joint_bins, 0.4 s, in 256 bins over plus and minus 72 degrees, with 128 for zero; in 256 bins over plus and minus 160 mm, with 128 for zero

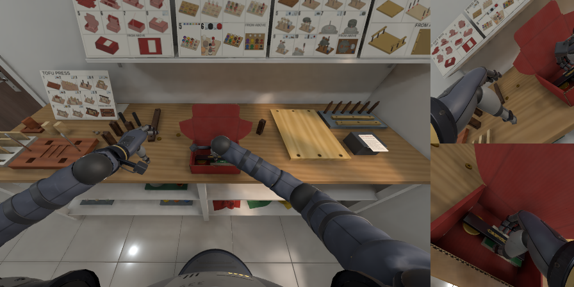R joints 43 12 -59 88 12 -80 55, 577 0 884, 0 0 -100, 100 6 0, 36, tips 16 20 125, 22 71 126, 4 71 125, -12 71 122, -28 70 109. L joints 12 66 -24 137 17 -54 55, 498 245 1047, 46 -8 -88, -87 16 -47, 96, tips 15 12 123, 21 -106 124, 4 -106 125, -12 -107 122, -28 -104 102. Torso joints 762. Base. Head 0 48. Camera 129 0 1472, 67 0 -74, 0 -100 0

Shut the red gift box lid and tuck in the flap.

135 128 131 136 134 116 127 161 128 124 128 128 133 128 128 133 128 128 135 128 128 135 128 128 128 128 128 128 128 128 255 128 128 128 128 128 128 128 128 128 128 128 128 128 128 128 128 128 128 128 128 128
